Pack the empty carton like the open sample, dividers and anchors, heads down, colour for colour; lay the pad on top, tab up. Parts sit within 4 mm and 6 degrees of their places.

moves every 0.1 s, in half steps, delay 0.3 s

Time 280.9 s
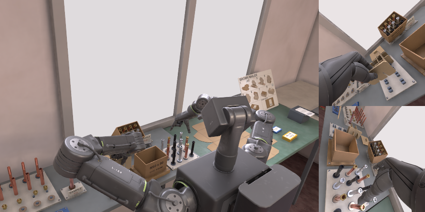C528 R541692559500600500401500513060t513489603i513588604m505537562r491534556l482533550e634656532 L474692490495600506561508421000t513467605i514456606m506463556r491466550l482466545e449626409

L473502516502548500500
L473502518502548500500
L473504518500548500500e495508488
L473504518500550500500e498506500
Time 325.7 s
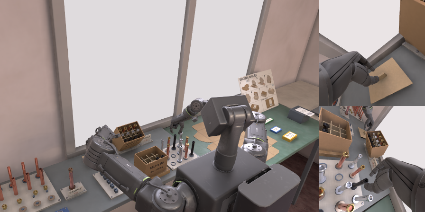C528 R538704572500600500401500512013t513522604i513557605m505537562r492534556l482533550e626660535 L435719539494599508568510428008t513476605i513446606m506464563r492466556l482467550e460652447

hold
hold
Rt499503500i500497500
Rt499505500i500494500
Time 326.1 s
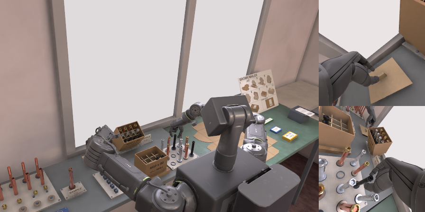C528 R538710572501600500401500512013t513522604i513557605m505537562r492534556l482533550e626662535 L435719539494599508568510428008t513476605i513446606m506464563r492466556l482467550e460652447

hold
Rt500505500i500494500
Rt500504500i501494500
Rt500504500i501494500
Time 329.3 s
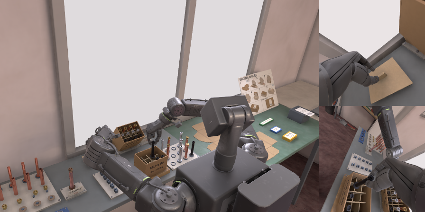C528 R507685517501600500404501473002t513529604i514549606m505537553r491536547l482535543e601651538 L435719539494599508568510428008t513476605i513446606m506464563r492466556l482467550e460651447

hold
hold
R502500498
R502500500
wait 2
R502498498t503510497
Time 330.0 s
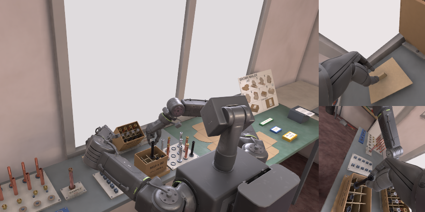C528 R507685516500600500404500473002t513529604i514549606m505537553r491536547l482535543e601651538 L435719539494599508568510428008t513476605i513446606m506464563r492466556l482467550e460651447

hold
hold
R500510496
R500524496
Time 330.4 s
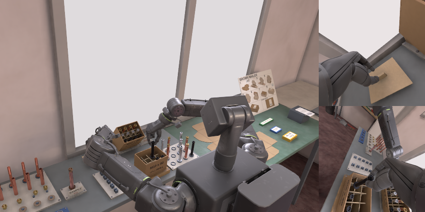C528 R507685517500600500404500473002t513528604i514549606m505537553r491536547l482535543e601651538 L435719539494599508568510428008t513476605i513446606m506464563r492466556l482467550e460651447

R502538494e500510500
R504546492
R504546494
R504540494t500510497
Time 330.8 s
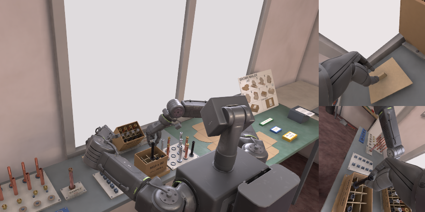C528 R507687516500600500404500473002t515528604i514549606m505537553r491536547l482535543e601652538 L435719539494599508568510428008t513476605i513446606m506464563r492466556l482467550e460651447

R502532496
R502522496
R500512498
R502506498
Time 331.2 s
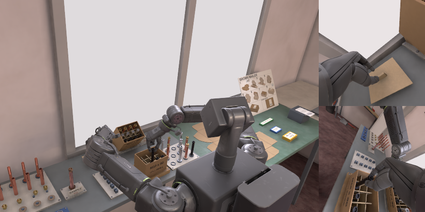C528 R507695516500600500404500473002t514528604i514549606m505537553r491536547l482535543e602654539 L435719539494599508568510428008t513476605i513446606m506464563r492466556l482467550e460652447

hold
hold
hold
R502510498
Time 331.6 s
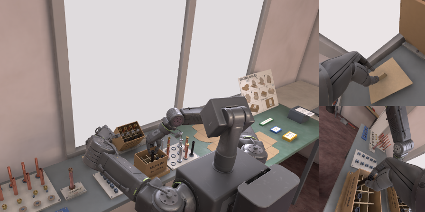C528 R507697516500600500404500473002t514529604i514549606m505537553r491536547l482535543e602656539 L435719539494599508568510428008t513476605i513446606m506464563r492466556l482467550e460652447

R502524500500500502500
R504544500500500504500
R504558502
R504562500500500504500
R502554498
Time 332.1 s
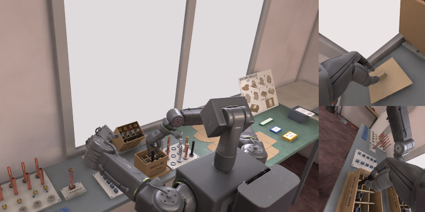C528 R508699516500600500404500473002t514529604i514549606m505537553r491536547l482535543e602657539 L435719539494599508568510428008t513476605i513446606m506464563r492466556l482467550e460652447

R502540498t500506498i501493497
R502528496t499503499
Rt499500500i499500500m500500502r500500501l500500501
R500506496t499494501i498506501m500499506r500499503l501499505
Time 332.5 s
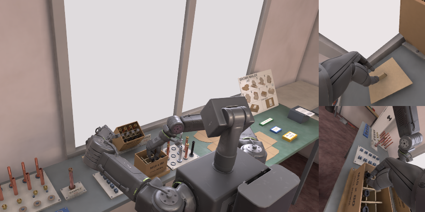C528 R508709516498600500404498473000t514535602i515543604m505537553r491536547l482535543e604662538 L435719539494599508568510428008t513476605i513446606m506464563r492466556l482467550e460652447

Rt499490502i498510502m500499505r500500505l500499504
R500500498i499510501m500500506r500499504l500499505
Ri499508501m500500504
Rt501497500i500503500r500500502l501499502
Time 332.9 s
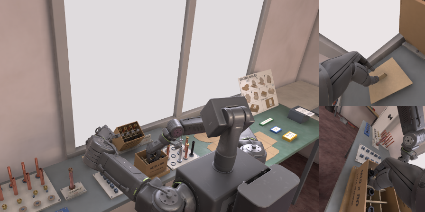C528 R508712516498600500404498473000t513533603i514545604m505537555r491535549l482534544e604664538 L435719539494599508568510428008t513476605i513446606m506464563r492466556l482467550e460652447

Rt501497500i499500500r500500502
R502496498i500499500m500500501l500500501
R500484498r500500501
R500468498r500500501
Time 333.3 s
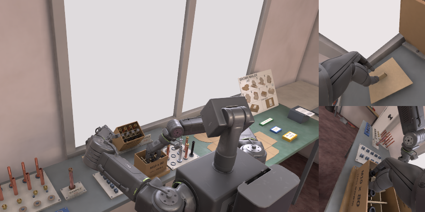C528 R508712516498600500404498473008t512526604i513555606m505537562r491534553l482533549e604664538 L435719539494599508568510428008t513476605i513446606m506464563r492466556l482467550e460652447

R502450498e500470502
R506438500500502500500t501496500i500502500r500499501e504466500
R519438511500506500500t500498500
R538446526500510500500i500502500
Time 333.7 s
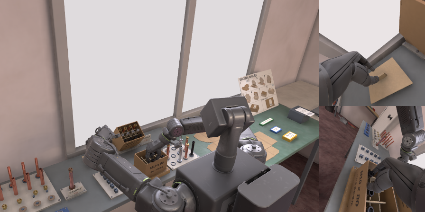C528 R508711516498600500404498473009t512524604i513555606m505536562r491534555l482533550e604663538 L435719539494599508568510428008t513476605i513446606m506464563r492466556l482467550e460652447

R565464548500514498500
R586476565500518498500
R599486576500522498500
R605492581500524498500
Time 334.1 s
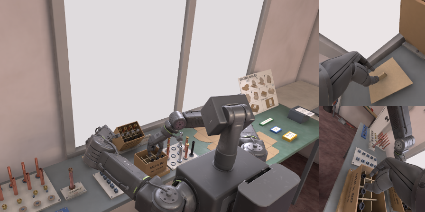C528 R510701518498600500403498476013t513521604i513556606m505537563r492533556l482533550e607658538 L435719539494600508568510428008t513476605i513446606m506464563r492466556l482467550e460651447

R605494581500524498500
R603494579500524498500
R603494579500524498500
R603496579500522496500
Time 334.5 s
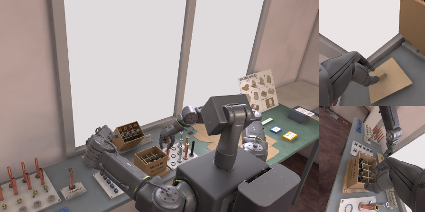C528 R525698530498600500401498487013t513521604i513557606m505537563r492533556l482533550e623657535 L435719539494600508568510428008t513476605i513446606m506464563r492466556l482467550e460651447

R603500579500522496500
R599506576500520498500
R586512565502516498500
R573518555502512498500
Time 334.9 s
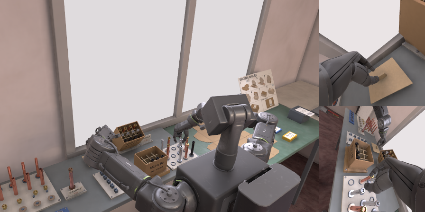C528 R543697544499600500400499501013t513521604i513557606m505537563r492533556l482533550e639657529 L435719539494599508568510428008t513476605i513446606m506464563r492466556l482467550e460651447

R550518537
R533516524
hold
R508504502500502500500
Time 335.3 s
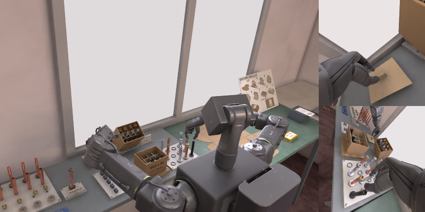C528 R558699556500600500401500511013t513521604i513557606m505537563r492533556l482533550e648657523 L435719539494599508568510428008t513476605i513446606m506464563r492466556l482467550e460651448

R502500498
hold
hold
hold
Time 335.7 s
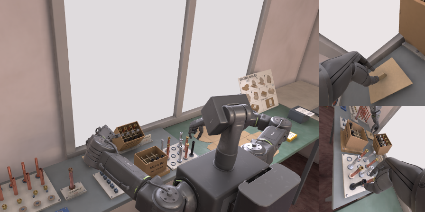C528 R562701559500600500401500512013t513521604i513557606m505537563r492533556l482533550e650657521 L435719539494599508568510428008t513476605i513446606m506464563r492466556l482467550e460651447

hold
R498498496
R496496496
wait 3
R500510498
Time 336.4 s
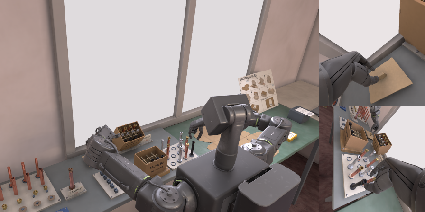C528 R562701559500600500401500513013t513521604i513557606m505537563r492533556l482533550e650657521 L435719539494599508568510428008t513476605i513446606m506464563r492466556l482467550e460651448

R502524498
R502538498500498498500
R500542498
R500538498
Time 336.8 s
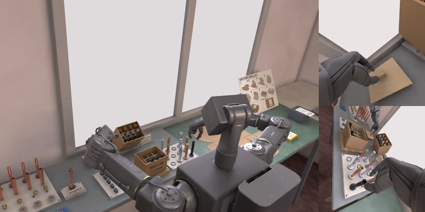C528 R562702559500600500401500513013t513521604i513557606m505537563r492533556l482533550e650657521 L435719539494599508568510428008t513476605i513446606m506464563r492466556l482467550e460651448

R500530498
hold
hold
hold
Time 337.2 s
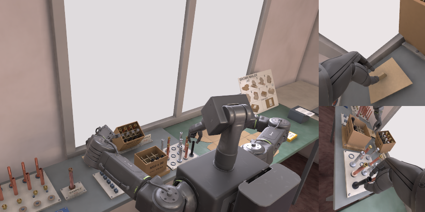C528 R562709559501600500401501512013t513521604i513557606m505537563r492533556l482533550e649659522 L435719539494599508568510428008t513476605i513446606m506464563r492466556l482467550e460651448

Rt500503500i500497500
Rt500505500i500494500
Rt500505500i500494500
Rt500504500i501494500
Rt500504500i501494500
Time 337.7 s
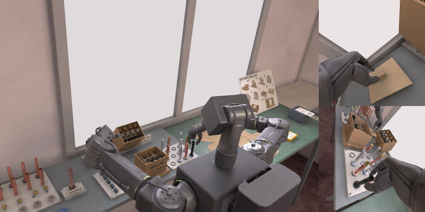C528 R562710559501600500401501512011t513523604i513555606m505537563r492533556l482533550e649659522 L435719539494599508568510428008t513476605i513446606m506464563r492466556l482467550e460651448

Rt499504500i500498500
Rt500504499i500495498m500500499
Rt501508497i501490496m500500497r500500498l501500498
Rt502509497i502489496
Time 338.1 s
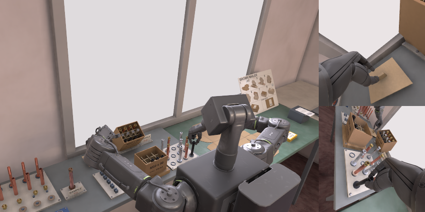C528 R562710559501600500401501512004t513527605i513550606m505537563r492533556l482533550e649659522 L435719539494599508568510428008t513476605i513446606m506464563r492466556l482467550e460651448

R500484496t502511497i502489497m500500497r500500497
R500464496m500500497l501500498
R498428496r500500498
R498398496t501510497m500500497r500500498l500500498
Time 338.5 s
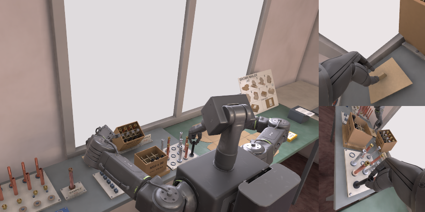C528 R562710559501600500401501512003t513527604i513548605m505537560r492533554l482533549e649659522 L435719539494599508568510428008t513476605i513446606m506464563r492466556l482467550e460651448

R489380489500502500500
R479382481500504500500i501489496m500500497r500500498l500500498
R458404465500508500500
R437432450500512500500m500500498r500500498l500501498
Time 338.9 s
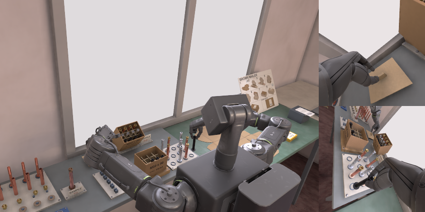C528 R562699559501600500401501512002t513528604i514548606m505537556r492533551l482533546e650658522 L435719539494599508568510428008t513476605i513446606m506464563r492466556l482467550e460651447

R416464433500516500500e452488531
R401486420500518502500
R393498413500520502500i502490496m500501499r500501499l500501499
R391502411500520502500
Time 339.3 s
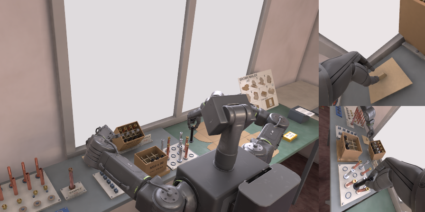C528 R555684554501600500401501517002t513528604i513548606m505537554r492533549l482534544e646655524 L435719539494599508568510428008t513476605i513446606m506464563r492466556l482467551e460651448

R391502411500520502500
R391502411500520502500e387488541
R391502411500520502500r500501499e376480534
R391502411500522502500e368460526
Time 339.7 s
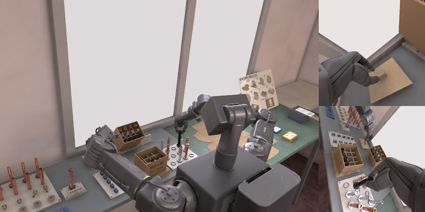C528 R537683540501600500404501528003t513528604i514548606m505538553r492534548l482535543e635654531 L435719539494599508568510428008t513476605i513446606m506464563r492466556l482467550e460651448

R395502413500520502500e367444514
R399500418500520502500e372428502
R414502429500516500500e384428491
R429500442500514500500t502510497r499501500e403436484
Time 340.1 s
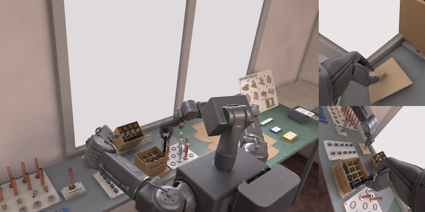C528 R519684526501600500408501539003t513528604i514548606m505538553r492535547l482535543e616651537 L435719539494599508568510428008t513476605i513446606m506464563r492466556l482467550e460652447

R451500457500510502500e433452484
R468500472500508502500e457468487
R483500483e477476491
R491498491e485480491
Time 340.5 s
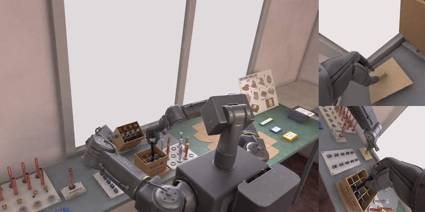C528 R505685514501600500412501548003t513528604i514548606m505538553r491535547l482535543e596639537 L435719539494599508568510428008t513476605i513446606m506464563r492466556l482467550e460651447

hold
hold
hold
hold
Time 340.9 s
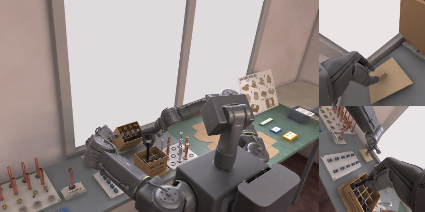C528 R501685512500600500413500550003t513528604i514548606m505538553r491536547l482535543e590634534 L435719539494599508568510428008t513476605i513446606m506464563r492466556l482467550e460651447

hold
hold
R504498498
hold
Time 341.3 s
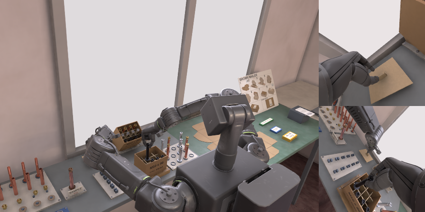C528 R501685512500600500413500550003t513528604i514548606m505538553r491536547l482535543e589633534 L435719539494599508568510428008t513476605i513446606m506464563r492466556l482467550e460651447

hold
hold
hold
R500510498
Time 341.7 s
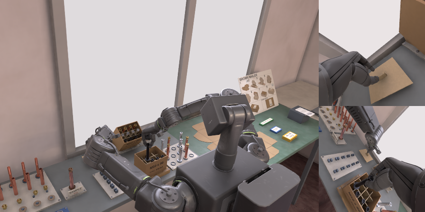C528 R501685512500600500413500550003t513528604i514548606m505538553r491536547l482535543e590633534 L435719539494599508568510428008t513476605i513446606m506464563r492466556l482467550e460651447

R500522500
R498536496
R498544492
R501546490
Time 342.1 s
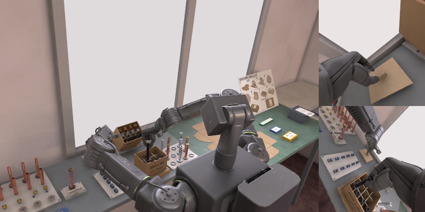C528 R501686512500600500413500550003t513528604i514548606m505538553r491536547l482535543e590633534 L435719539494599508568510428008t513476605i513446606m506464563r492466556l482467550e460651447

R500542492
R502532496
R502524498
R502514498
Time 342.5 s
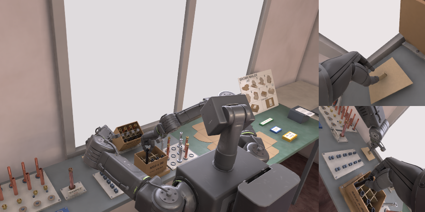C528 R501693511500600500413500550003t513528604i514548606m505538553r491536547l482535543e588637535 L435719539494599508568510428008t513476605i513446606m506464563r492466556l482467550e460651447

hold
hold
hold
R502508500496500498500
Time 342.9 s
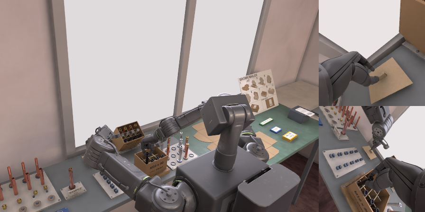C528 R501697511500600500413500550003t513528604i514548606m505538553r491536547l482535543e587640535 L435719539494599508568510428008t513476605i513446606m506464563r492466556l482467550e460651447

R500522504492500496500e498508502
R497542512487500491500
R495556516485500491500
R495562512486500493500
R498558506
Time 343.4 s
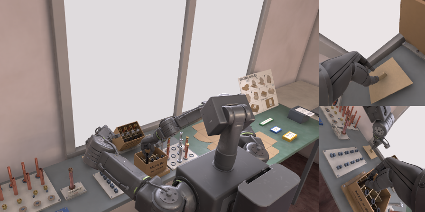C528 R501699511501600499413502550003t513528604i514548606m505538553r491536547l482535543e587640536 L435719539494599508568510428008t513476605i513446606m506464563r492466556l482467550e460651447

R500544500
R502530498500500500500t502508498i501493498
R502516498t500503499i500498499
Rt500499500i500501500
